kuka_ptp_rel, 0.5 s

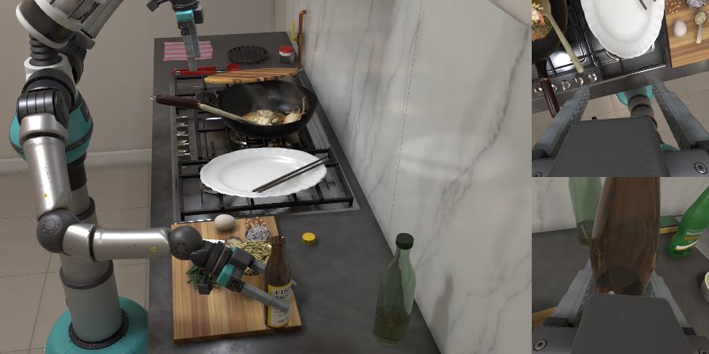R joints 5 58 7 79 39 -30 19, 510 -596 144, 84 -36 -40, -39 -92 1, 54. L joints 136 23 -103 90 -53 93 -125, 373 31 396, 11 -2 -99, -17 -99 0, 80. Torso joints 337. Camera 343 -1476 1022, 12 82 -55, 99 -14 0

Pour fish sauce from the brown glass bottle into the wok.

R: PTP_REL {A1 13.98, A2 -3.10, A3 -7.29, A4 12.01, A5 -7.06, A6 -16.73, A7 5.21}
R: GRIP(44.1)
